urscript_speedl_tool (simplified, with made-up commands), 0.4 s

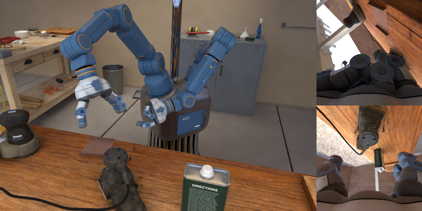R -169 356 648, 35 87 -35, 73 -2 68, 110, tips 0 -67 116, 15 66 118, -15 66 117. L -70 490 862, -90 24 -37, 38 84 -38, 0, tips 0 20 119, 15 12 50, -15 12 50. Camera 613, 1 45 89, 100 -1 0

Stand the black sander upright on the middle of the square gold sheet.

right: speedl(in_tool([-0.002, -0.001, -0.007, 0.00, 0.00, 0.00]), a=5)
right: rq_move(10)
right: set_thumb([0.000, 0.000, 0.000])
right: set_index([0.000, 0.000, 0.000])
right: set_middle([0.000, 0.000, 0.000])
left: speedl(in_tool([0.000, 0.000, 0.000, 0.00, 0.00, 0.00]), a=5)
left: rq_move(249)
left: set_thumb([0.000, 0.000, 0.000])
left: set_index([0.000, 0.000, 0.000])
left: set_middle([0.000, 0.000, 0.000])
